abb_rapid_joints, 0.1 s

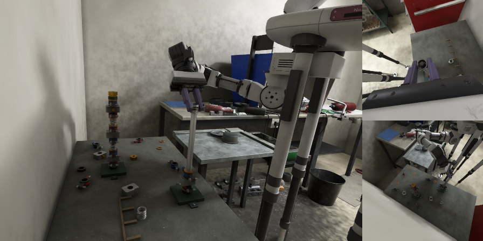R joints -12 98 -76 108 -49 65 -40, 272 478 1062, -66 25 -71, 35 94 0, 24. Torso joints 604. Base. Camera -127 906 1167, 70 -67 -25, -67 -74 8
MoveAbsJ [-11.9,98.1,-75.5,108.3,-49.4,65.1,-40.4], vmax, fine, tool0;
g_MoveTo 24.5;
Set_torso [603.9];
Set_base [0.0,0.0,0.0];

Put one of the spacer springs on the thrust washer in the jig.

MoveAbsJ [-11.6,96.6,-77.5,109.3,-51.1,63.9,-41.1], vmax, fine, tool0;
g_MoveTo 0.0;
Set_base [0.0,0.1,0.0];
